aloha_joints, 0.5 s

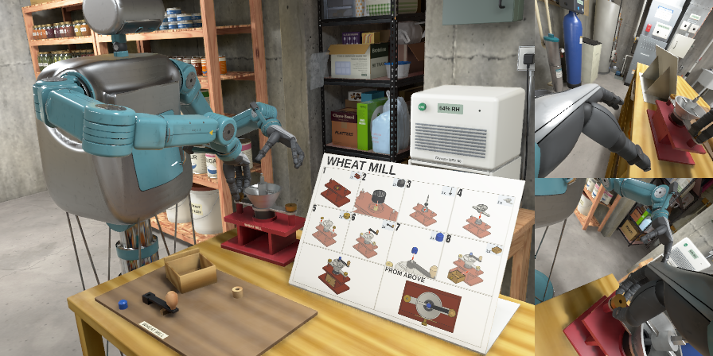R joints 88 31 -99 110 91 -45 -17, 374 -4 134, 0 -1 -100, -4 100 -1, 19, tips 12 30 124, 24 64 125, 7 64 125. L joints -11 42 11 130 70 -56 46, 388 215 167, 4 -82 -57, -99 -12 9, 96, tips 15 12 123, 21 -106 124, 4 -106 125. Torso joints 375. Base. Camera 1002 -1079 550, -43 85 -29, 90 43 -7
[-0.187, 0.724, 0.188, 2.275, 1.226, -0.982, 0.807, 1.00, 0.015, 0.012, 0.123, 0.021, -0.106, 0.124, 0.004, -0.106, 0.125, 1.543, 0.542, -1.729, 1.923, 1.585, -0.783, -0.292, 0.19, 0.012, 0.030, 0.124, 0.024, 0.064, 0.125, 0.007, 0.064, 0.125, 0.375, 0.000, 0.000, 0.000]

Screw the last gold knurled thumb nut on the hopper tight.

[-0.190, 0.725, 0.190, 2.276, 1.227, -0.981, 0.806, 1.00, 0.015, 0.012, 0.123, 0.021, -0.106, 0.124, 0.004, -0.106, 0.125, 1.559, 0.559, -1.757, 2.012, 1.341, -0.755, 0.097, 0.04, 0.023, 0.060, 0.111, 0.022, 0.050, 0.120, 0.006, 0.049, 0.119, 0.375, 0.000, 0.000, 0.000]
